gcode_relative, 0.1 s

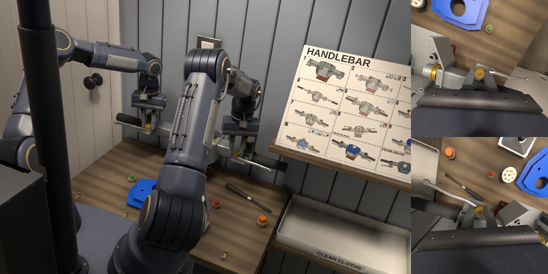R 585 -168 174, 0 0 -100, -43 90 0, 23. L 589 164 173, 1 0 -100, -25 97 0, 23. Base. Camera -473 -458 850, 81 31 -50, 40 -91 9

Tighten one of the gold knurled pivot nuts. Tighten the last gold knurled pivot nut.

T1 G91 G1 X-0.3 Y0.3 Z-0.4 A0.0 B0.0 C-5.8 S0.0
T2 G91 G1 X-0.1 Y0.3 Z0.0 A0.0 B0.0 C-7.6 S0.5
